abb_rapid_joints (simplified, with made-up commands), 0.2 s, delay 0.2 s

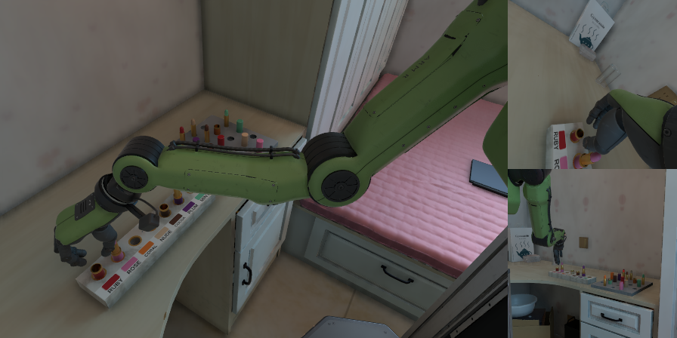R joints 33 -13 61 -56 -26, 660 -13 90, 9 -7 -99, 89 45 5, 23, tips 14 28 125, 24 66 125, 5 66 126, -10 42 58. Torso joints 767. Camera 370 276 601, 5 -74 -67, -99 -12 6
MoveAbsJ [32.7,-12.6,61.3,-55.7,-25.5], v10, fine, tool0;
g_MoveTo 23.4;
Set_thumb [14.4,27.5,124.6];
Set_index [23.8,65.8,125.2];
Set_middle [5.4,66.0,125.8];
Set_ring [-10.0,41.8,57.5];
Set_torso [767.0];

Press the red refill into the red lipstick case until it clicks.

MoveAbsJ [31.1,-5.0,72.2,-66.7,-7.1], v300, fine, tool0;
g_MoveTo 21.7;
Set_thumb [14.5,27.9,124.6];
Set_index [23.8,65.1,125.2];
Set_middle [6.4,64.5,125.8];
Set_ring [-10.0,40.6,64.7];
